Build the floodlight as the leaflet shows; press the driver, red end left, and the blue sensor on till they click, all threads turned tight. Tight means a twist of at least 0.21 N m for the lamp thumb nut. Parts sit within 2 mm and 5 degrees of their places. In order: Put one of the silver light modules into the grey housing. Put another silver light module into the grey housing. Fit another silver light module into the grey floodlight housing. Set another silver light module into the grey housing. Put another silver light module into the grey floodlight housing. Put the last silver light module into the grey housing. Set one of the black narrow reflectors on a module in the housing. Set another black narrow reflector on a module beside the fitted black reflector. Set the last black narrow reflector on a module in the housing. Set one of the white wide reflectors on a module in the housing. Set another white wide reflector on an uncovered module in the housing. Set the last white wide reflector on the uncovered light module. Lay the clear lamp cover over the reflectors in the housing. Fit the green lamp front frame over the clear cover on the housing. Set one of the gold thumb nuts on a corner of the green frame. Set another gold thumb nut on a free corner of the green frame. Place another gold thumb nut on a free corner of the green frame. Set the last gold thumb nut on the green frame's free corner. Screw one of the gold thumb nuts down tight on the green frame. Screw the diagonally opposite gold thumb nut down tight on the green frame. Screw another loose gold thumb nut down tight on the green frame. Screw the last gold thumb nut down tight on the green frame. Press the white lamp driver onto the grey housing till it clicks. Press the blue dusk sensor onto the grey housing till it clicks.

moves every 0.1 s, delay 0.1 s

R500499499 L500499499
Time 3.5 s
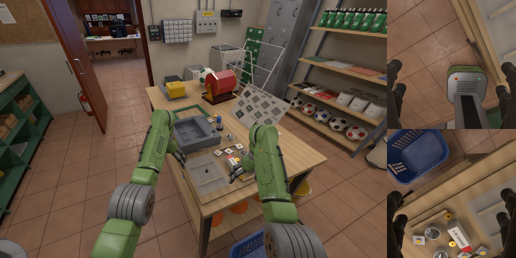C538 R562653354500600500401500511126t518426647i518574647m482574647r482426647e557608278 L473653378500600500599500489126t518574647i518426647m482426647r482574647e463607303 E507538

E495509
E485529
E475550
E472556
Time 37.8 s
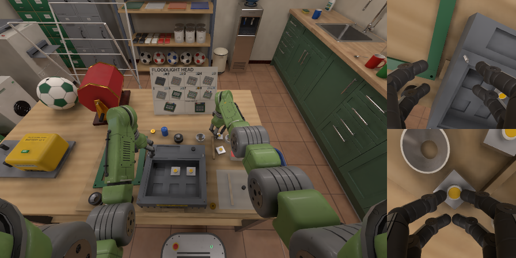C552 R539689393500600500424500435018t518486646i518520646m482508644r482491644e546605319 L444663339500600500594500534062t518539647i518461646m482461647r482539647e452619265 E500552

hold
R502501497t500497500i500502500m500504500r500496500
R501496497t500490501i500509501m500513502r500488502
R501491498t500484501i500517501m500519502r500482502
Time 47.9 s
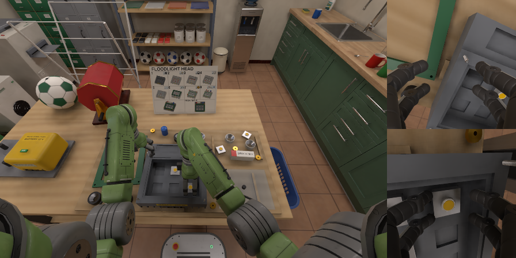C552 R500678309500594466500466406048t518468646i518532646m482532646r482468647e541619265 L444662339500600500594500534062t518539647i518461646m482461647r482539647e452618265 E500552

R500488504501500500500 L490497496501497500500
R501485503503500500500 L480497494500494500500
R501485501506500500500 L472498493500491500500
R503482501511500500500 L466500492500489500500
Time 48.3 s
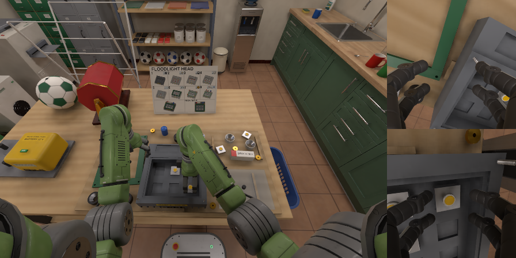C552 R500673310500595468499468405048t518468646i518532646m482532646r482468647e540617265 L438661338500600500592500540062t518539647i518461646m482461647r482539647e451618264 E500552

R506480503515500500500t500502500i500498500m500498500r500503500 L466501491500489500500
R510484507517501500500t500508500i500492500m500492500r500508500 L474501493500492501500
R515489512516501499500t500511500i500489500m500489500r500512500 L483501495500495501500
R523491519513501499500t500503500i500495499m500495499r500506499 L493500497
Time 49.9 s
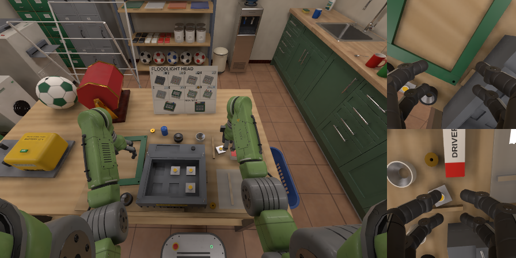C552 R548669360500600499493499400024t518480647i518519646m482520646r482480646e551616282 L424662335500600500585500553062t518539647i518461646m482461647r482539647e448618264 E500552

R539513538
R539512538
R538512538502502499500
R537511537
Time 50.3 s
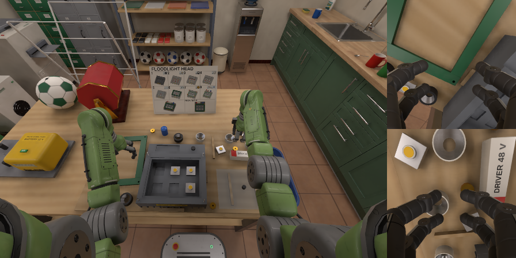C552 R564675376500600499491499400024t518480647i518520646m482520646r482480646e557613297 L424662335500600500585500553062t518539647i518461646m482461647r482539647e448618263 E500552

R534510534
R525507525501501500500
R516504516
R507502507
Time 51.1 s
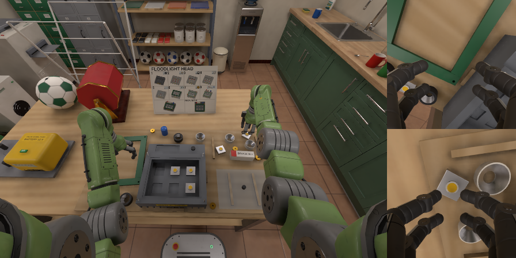C552 R578679390500600500488500401024t518480647i518520646m482520646r482480646e565603315 L424662335500600500585500553062t518539647i518461646m482461647r482539647e448618263 E500552

R500499499
L500500500
hold
hold
hold
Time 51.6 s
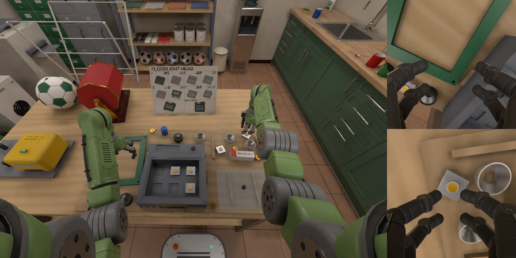C552 R578679390500600500488500401024t518480647i518520646m482520646r482480646e565603315 L424662335500600500585500553062t518539647i518461646m482461647r482539647e447618263 E500552

R499503498
R499509498 L500500499
R499513498
R499515498
R499515497
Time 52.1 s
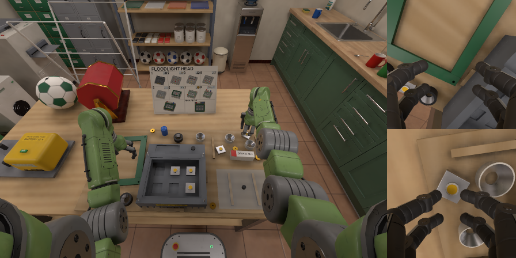C552 R577682390500600500488500401024t518480647i518520646m482520646r482480646e565604315 L424662335500600500585500553062t518539647i518461646m482461647r482539647e448618263 E500552

R499512498
R499506498
hold
hold
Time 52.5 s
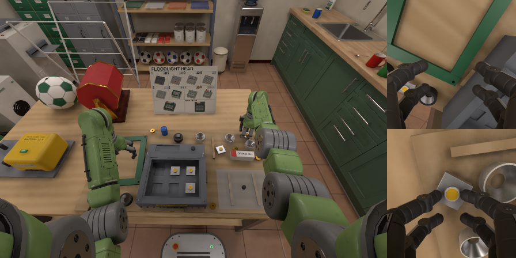C552 R577688390500600500488500401023t518480647i518520646m482520646r482480646e565605316 L424662335500600500585500553062t518539647i518461646m482461647r482539647e447618263 E500552

Rt500503500i500498500m500498500r500502500
Rt500505500i500496500m500496500r500505500
Rt500505500m500496500
Rt500504500i500496500m500496500r500504500
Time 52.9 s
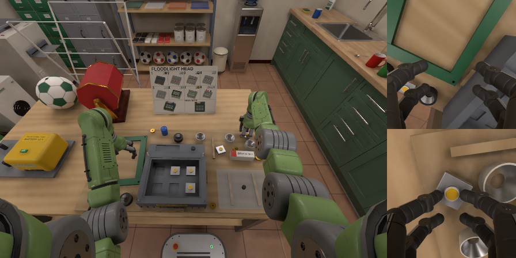C552 R577688390500600500488500401020t518482647i518518646m482518646r482482646e565605316 L424662335500600500585500553062t518539647i518461646m482461647r482539647e448618263 E500552

Rt500505498i500492497m500493497r500507497
hold
Rt500507498i500491497m500493498r500507498
R500500498i500493498r500504499
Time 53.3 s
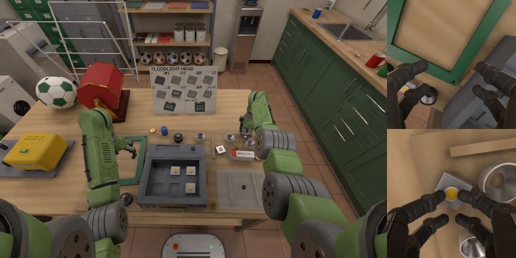C552 R577688390500600500488500401014t518485646i518515646m482511644r482489644e565605316 L424662335500600500585500553062t518539647i518461646m482461647r482539647e448618264 E500552

Rt500506498m500498500
Ri500493498
hold
R497501499
R494501499
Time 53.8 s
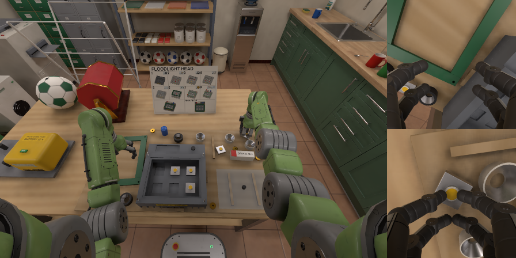C552 R577688390500600500488500401012t518487646i518515646m482508644r482493644e565605316 L424662335500600500585500553062t518539647i518461646m482461647r482539647e448618264 E500552

R491501500
R489501500t500502499i500493498
R490501500t500501500
R492500500t500502500i500495499m500498500r500502500
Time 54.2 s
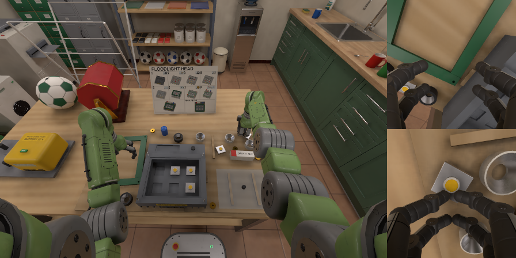C552 R573688391500600500488500401003t519491644i518510644m482508644r482493644e563605317 L424662335500600500585500553062t518539647i518461646m482461647r482539647e448618264 E500552

Rt500499501i500500501m500501501r500499501
Rt500494502i500506502m500506502r500493502
Rt500491502i500510502m500510502r500490502
Rt500491502i500509502r500491502
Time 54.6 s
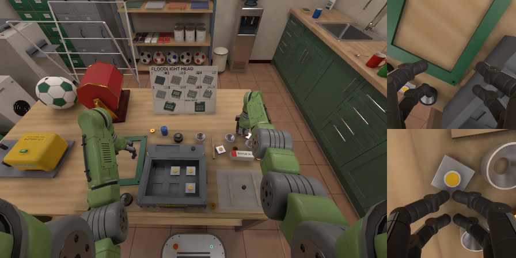C552 R572688391500600500488500401006t519488645i518511645m482511645r482489645e562605316 L424662335500600500585500553062t518539647i518461646m482461647r482539647e448618263 E500552

R500499499
R500498499i500506502m500503501r500496501
R499494498t500493500i500512501m500508500r500492500
R499489497t500488500i500519501m500513500r500487500
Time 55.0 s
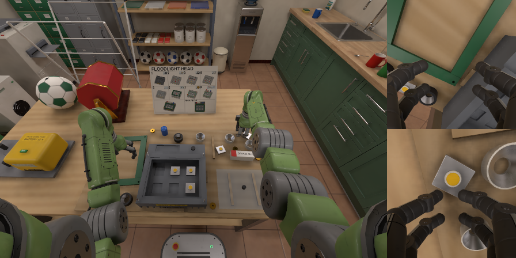C552 R572688391500600500488500401021t519481647i518518646m482518647r482482647e562605317 L424662335500600500585500553062t518539647i518461646m482461647r482539647e448618263 E500552

R500487498501501500500t500486500i500516500m500515500r500486500
R501488498500503500500i500508500m500510500
R503490498500507500500
R504491498500511500500
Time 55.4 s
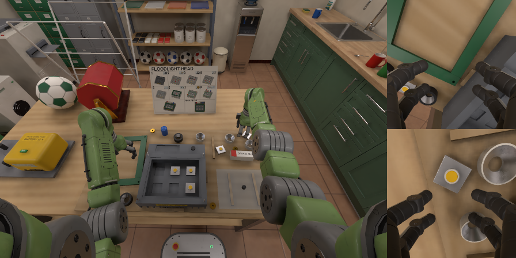C552 R572684391500600500487500401051t519467647i518534647m482532647r482468647e562605315 L424662335500600500585500553062t518539647i518461646m482461647r482539647e448618263 E500552

R505495498500514500500
R505497498500517500500
R506499497500518500500
R506499497500518500500
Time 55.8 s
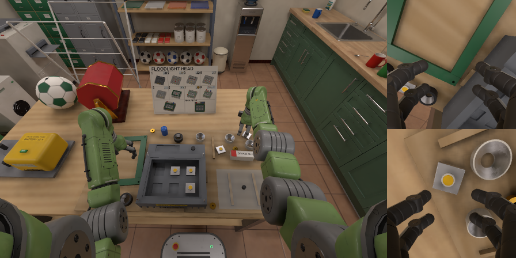C552 R574682391500600500464500407053t519466647i518534647m482534647r482467647e563606315 L424662335500600500585500553062t518539647i518461646m482461647r482539647e448618263 E500552

R506499498500517500500
R505500498500515500500
R503500498500511500500
R502500498500507500500
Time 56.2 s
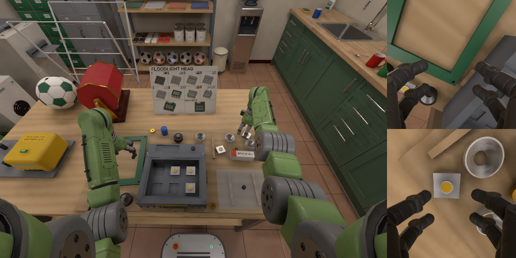C552 R577682390500600500444500417053t519466647i518534647m482534647r482467647e564606315 L424662335500600500585500553062t518539647i518461646m482461647r482539647e447618263 E500552

hold
R500500498
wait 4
R500498498500499500500t500506500i500494500m500494500r500506500
R500497499500497500500t500512500i500488500m500489500r500511500
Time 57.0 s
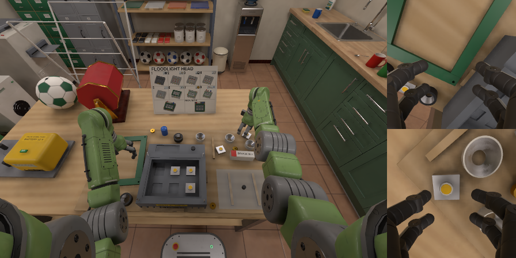C552 R577682390500600500440500420053t519466647i518534647m482534647r482467647e564607314 L424662335500600500585500553062t518539647i518461646m482461647r482539647e448618263 E500552

R500497499500495500500t500513500i500487500m500488500r500512500
R500496499500493500500t500505499i500493499m500494499r500506499
R501496499500490500500t500514495i500480493m500480493r500520493
R501495499500488500500t500501500i500498500m500499500r500501500
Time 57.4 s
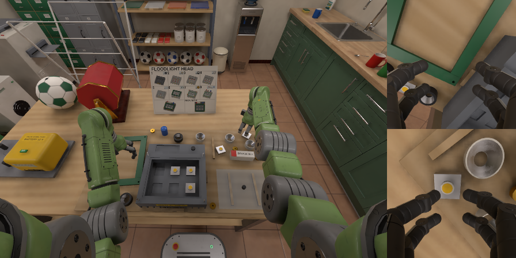C552 R577681390500600500444500417029t519478647i518523647m482523647r482477647e565606315 L424662335500600500585500553062t518539647i518461646m482461647r482539647e448618263 E500552

R500495499500489500500t500508498i500489497m500490497r500510497
R500496499500491500500t500495502i500507503m500506503r500493503
R500497499500494500500m500505502
R500498499500496500500
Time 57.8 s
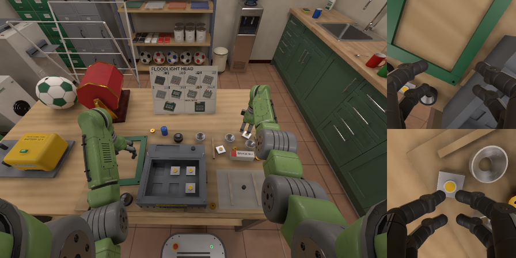C552 R577680391500600500459500409012t519485645i518513644m482514644r482486644e565605315 L424662335500600500585500553062t518539647i518461646m482461647r482539647e447618263 E500552

hold
hold
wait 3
R500498498
hold
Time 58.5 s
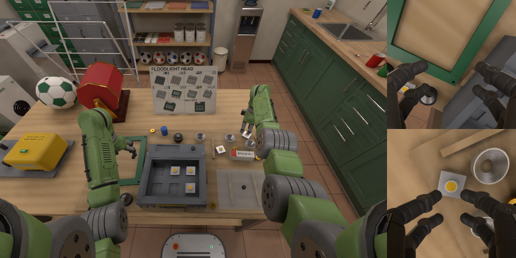C552 R577680391500600500463500407024t519480646i518520647m482520646r482480646e565604315 L424662335500600500585500553062t518539647i518461646m482461647r482539647e447618263 E500552

hold
hold
R500504498
R500509498500499500500
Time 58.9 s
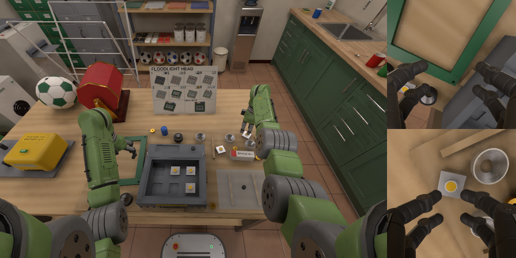C552 R577679391500600500463500407024t519480646i518520647m482520646r482480646e565604315 L424662335500600500585500553062t518539647i518461646m482461647r482539647e448618263 E500552

R500513498
R500514498
R500514498501500500500
R500512498e500496503
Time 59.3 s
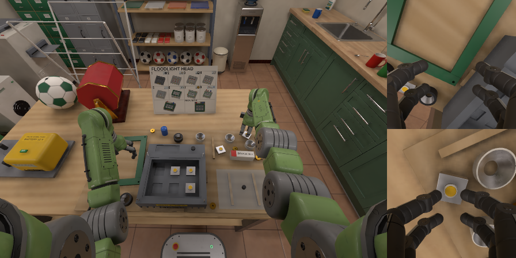C552 R577685391500600499463499407024t519480646i518520647m482520646r482480646e565605316 L424662335500600500585500553062t518539647i518461646m482461647r482539647e447618263 E500552

R499506498e500494503
R499501499e500496501
Re500500500
Rt500502500i500498500m500498500r500502500
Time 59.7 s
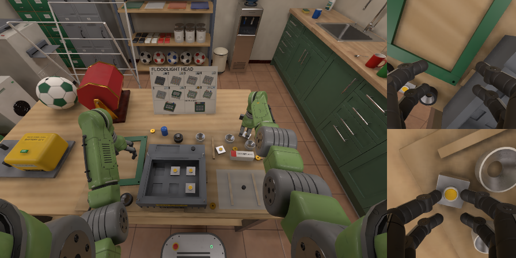C552 R577688391500600500464500407024t519480646i518520646m482520646r482480646e565604317 L424662335500600500585500553062t518539647i518461646m482461647r482539647e448619264 E500552

Rt500504500i500496500m500496500r500504500
Rt500504500m500496500r500504500
Rt500504500i500496500m500496500r500504500
Rt500501500i500500501m500499500r500501500
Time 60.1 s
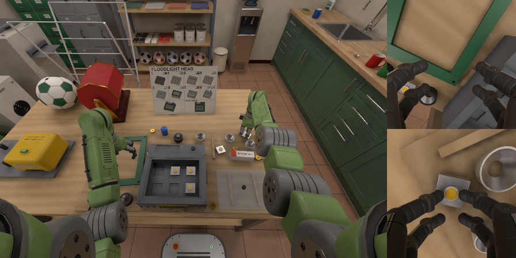C552 R577688391500600500464500407018t519483646i518517646m482517646r482483646e565604317 L424662335500600500585500553062t518539647i518461646m482461647r482539647e448619264 E500552

R500501497t500505498i500492497m500493497r500507497
hold
Rt500506498i500491497m500493498r500507498
Ri500493498
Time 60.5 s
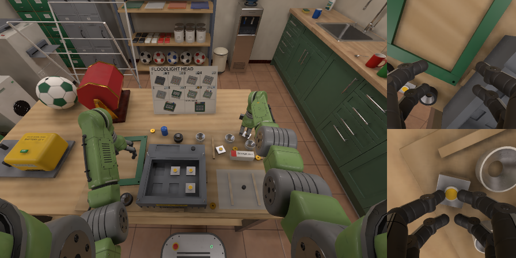C552 R577688391500600500464500407014t519485646i518515645m482510644r482490644e565604317 L424662335500600500585500553062t518539647i518461646m482461647r482539647e448619264 E500552

Rm500498500
hold
R497501498
R494501499
R491501499
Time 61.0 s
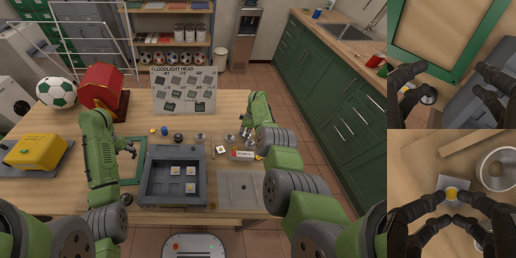C552 R577688391500600500464500407014t519485646i518515645m482508644r482492644e565604317 L424662335500600500585500553062t518539647i518461646m482461647r482539647e448619264 E500552

R489501499
R489501499t500504499m500499500r500501500
R492500499i500497500
R495499499t500499501i500501501m500502501r500498501
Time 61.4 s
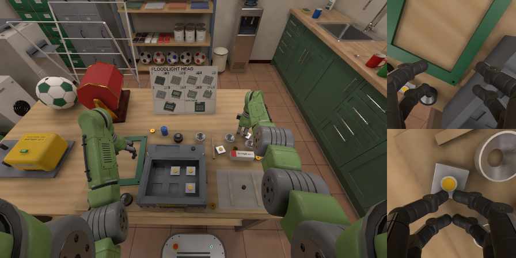C552 R573689392500600500464500407003t519490644i518509644m482508644r482492644e563604318 L424662335500600500585500553062t518539647i518461646m482461647r482539647e448619263 E500552

Rt500494502i500506502m500507502r500493502
Rt500491502i500509502m500510502r500490502
Rt500491502i500508502m500508502
Rt500493502i500507502r500495501
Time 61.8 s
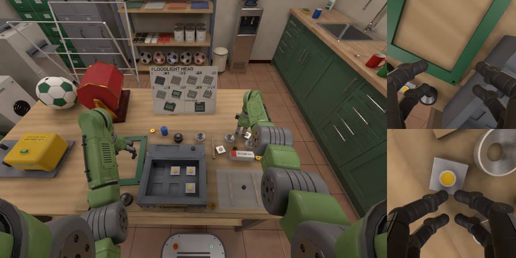C552 R572688392500600500464500407007t519489645i518511645m482511645r482489645e562604318 L424662335500600500585500553062t518539647i518461646m482461647r482539647e448619263 E500552

R500499497t500493502i500507502m500504501r500496501
R500494497t500487501i500509500m500508500r500492500
R501489498t499480500i500512500m500513500r500487500
R501487498500501500500t500485499i500513499m500514500r500486500
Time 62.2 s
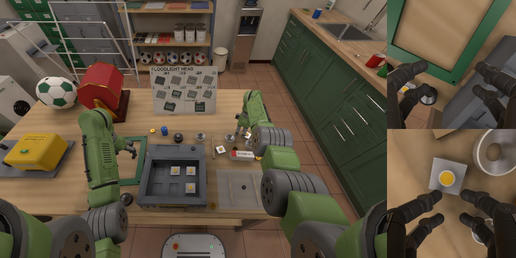C552 R572688392500600500463500407028t519478647i518521647m482520647r482480647e562604317 L424662335500600500585500553062t518539647i518461646m482461647r482539647e448619263 E500552

R502488497500503500500t500494500i500509500
R504490496500507500500t500501500
R507491496500511500500
R508495495500513500500
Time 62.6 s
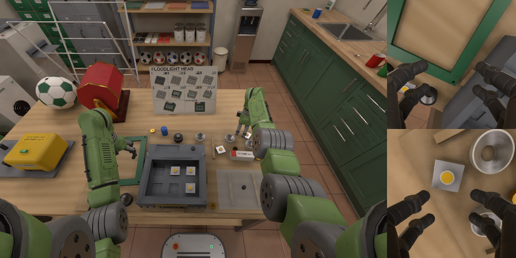C552 R573683392500600501459501409053t518465647i518533647m482533647r482467647e563605316 L424662335500600500585500553062t518539647i518461646m482461647r482539647e448619263 E500552

R509498495500514500500
R507501495500511500500
R504501497500507500500
hold
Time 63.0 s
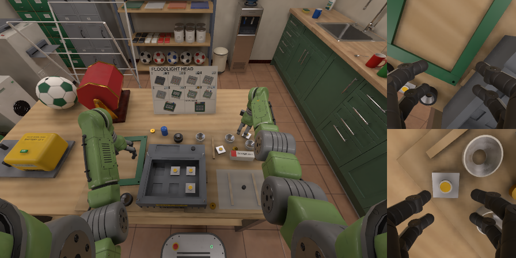C552 R576682390500600500444500417052t518466647i518534647m482534647r482466647e564606314 L424662335500600500585500553062t518539647i518461646m482461647r482539647e448619263 E500552

R500499498500501500500
hold
hold
R500498499500499500500t500503500i500497500m500497500r500503500
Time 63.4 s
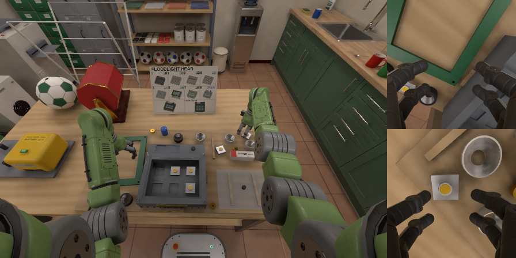C552 R577683390500600500441500420052t518466647i518534647m482534647r482466647e564606314 L424662335500600500585500553062t518539647i518461646m482461647r482539647e448619263 E500552

R500497499500497500500t500508500i500491500m500491500r500508500
R501496499500495500500t500512500i500488500m500488500r500512500
R501496499500493500500t500503500i500498500m500498500r500502500
R501495499500490500500t500509497i500487496m500487496r500513496
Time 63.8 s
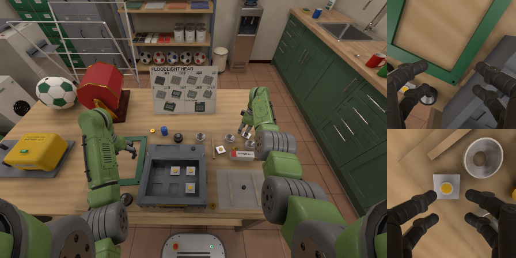C552 R577682390500600500445500417034t518475647i518525647m482525647r482475647e564606315 L424662335500600500585500553062t518539647i518461646m482461647r482539647e447619263 E500552

R501495499500489500500t500502500i500497500m500497500r500502500
R501496499500489500500t500503501i500496501m500497501r500503501
R500496500500491500500t500504500i500494499m500494499r500506499
R500497500500494500500t500516494i500477491m500477491r500523491
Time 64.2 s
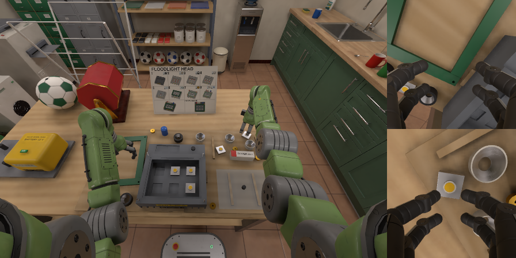C552 R577680391500600500458500409026t518479647i518520647m482520647r482479646e565604315 L424662335500600500585500553062t518539647i518461646m482461647r482539647e448619263 E500552

R500498499500496500500t500501500i500501500m500501500r500500501
Rt500495502m500508503
hold
Rr500495501
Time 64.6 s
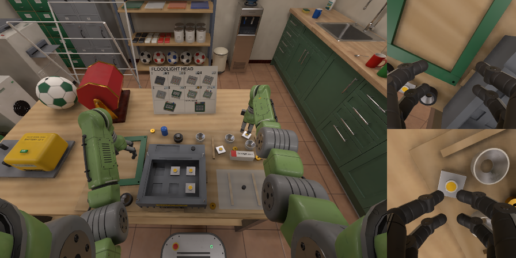C552 R577680391500600500463500407015t518483645i518514645m482515645r482485646e565603316 L424662335500600500585500553062t518539647i518461646m482461647r482539647e448619263 E500552

hold
hold
R500503498
R500508498
R500513498500499500500
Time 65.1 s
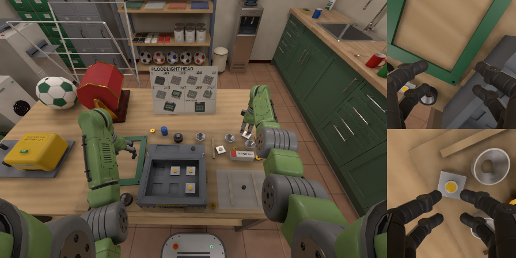C552 R577681391500600500463500407023t518480646i518519646m482520647r482480647e565604316 L424662335500600500585500553062t518539647i518461646m482461647r482539647e448619263 E500552

R500515499
R500514499
R499511498
R499506497
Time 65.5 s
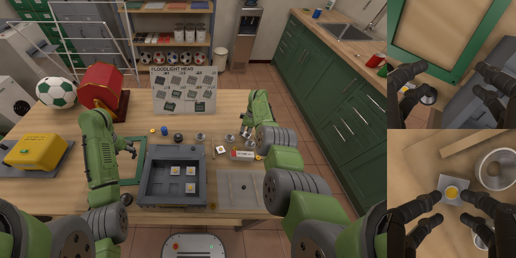C552 R577687391500600499464499407024t518480646i518519646m482520647r482480647e565604317 L424662335500600500585500553062t518539647i518461646m482461647r482539647e447619263 E500552

R500501498501500500500
hold
R500500498t500502500i500498500m500497500r500503500
Rt500504500i500496500m500495500r500505500
